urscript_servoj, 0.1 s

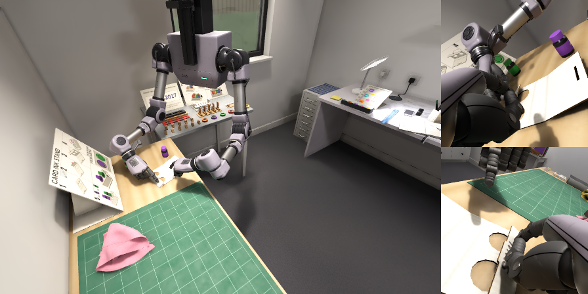R joints 22 2 66 -133 83 112, 501 -56 7, -15 19 -97, 38 91 12, 0, tips 33 78 94, 26 110 121, 5 40 64, -11 38 58, -27 36 55. L joints 12 12 81 -112 87 93, 456 113 52, 7 -33 -94, -9 94 -34, 0, tips 33 -78 95, 27 -111 121, 5 -40 64, -11 -37 61, -27 -35 57. Torso joints 523. Base. Camera 975 604 731, -71 -37 -60, -44 90 -3
servoj([0.3760, 0.0320, 1.1555, -2.3177, 1.4432, 1.9476]) # right
rq_move(255) # right
set_thumb([0.033, 0.078, 0.094]) # right
set_index([0.026, 0.110, 0.121]) # right
set_middle([0.005, 0.040, 0.064]) # right
set_ring([-0.011, 0.038, 0.058]) # right
set_little([-0.027, 0.036, 0.055]) # right
servoj([0.2078, 0.2099, 1.4094, -1.9519, 1.5137, 1.6256]) # left
rq_move(255) # left
set_thumb([0.033, -0.078, 0.095]) # left
set_index([0.027, -0.111, 0.121]) # left
set_middle([0.005, -0.040, 0.064]) # left
set_ring([-0.011, -0.037, 0.061]) # left
set_little([-0.027, -0.035, 0.057]) # left
set_torso([0.523])
set_base([0.000, 0.000, 0.0000])

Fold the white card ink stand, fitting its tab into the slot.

servoj([0.3774, 0.0294, 1.1399, -2.3310, 1.4377, 1.9392]) # right
set_index([0.026, 0.105, 0.123]) # right
servoj([0.2408, 0.2027, 1.3413, -1.9615, 1.5706, 1.5738]) # left
set_index([0.026, -0.111, 0.121]) # left
set_ring([-0.011, -0.037, 0.059]) # left
set_little([-0.027, -0.036, 0.055]) # left
set_base([0.000, 0.000, -0.0002])
